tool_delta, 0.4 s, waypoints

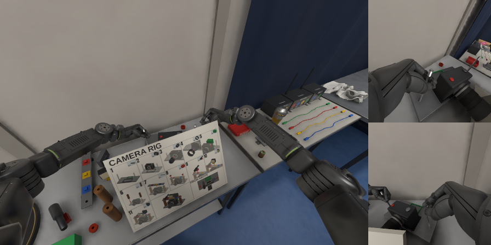R 86 479 495, -74 66 -13, -23 -7 97, 0, tips 13 32 103, 20 40 105, 5 40 104, -8 35 50, -18 34 46. L -180 564 482, 80 58 -14, -12 -8 -99, 0, tips 13 -37 104, 20 -41 105, 5 -40 105, -8 -34 53, -18 -33 48. Base. Camera 1466, 0 70 72, 100 0 0

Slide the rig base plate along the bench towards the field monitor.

R499500500500500500501t500499500i500500500m500500500l500500500 L485506480502500498500t504474486i495514493m499511493r500500497l500500497 B500500499
